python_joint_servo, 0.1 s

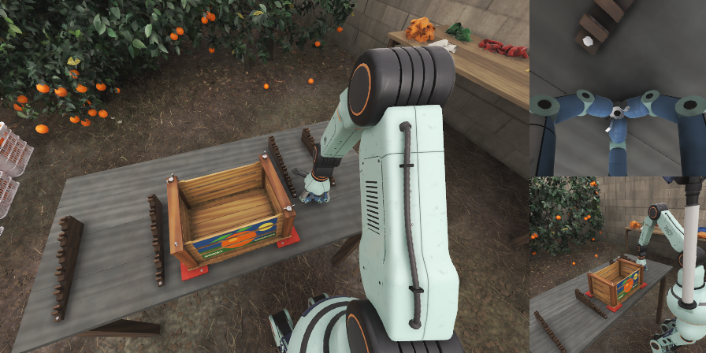R joints 17 36 114 6 22 57, 407 -136 9, 0 0 -100, 18 -98 0, 10, tips 0 -14 133, 12 7 132, -10 6 132. Torso joints 277. Base. Head -18 52. Camera 44 186 721, 59 -20 -79, -32 -95 0
arm.servo_j([0.302, 0.635, 1.991, 0.104, 0.385, 0.992])
arm.gripper.move(0.010)
arm.move_thumb(0.000, -0.014, 0.133)
arm.move_index(0.012, 0.007, 0.132)
arm.move_middle(-0.010, 0.006, 0.132)
torso.move(0.277)
base.move(0.000, 0.000, 0.000)
head.move(-0.322, 0.905)

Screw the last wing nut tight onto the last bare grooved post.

arm.servo_j([0.306, 0.539, 2.006, 0.089, 0.467, 0.755])
arm.gripper.move(0.000)
arm.move_thumb(0.000, -0.010, 0.130)
arm.move_index(0.007, 0.001, 0.128)
arm.move_middle(-0.006, 0.004, 0.130)
head.move(-0.321, 0.905)
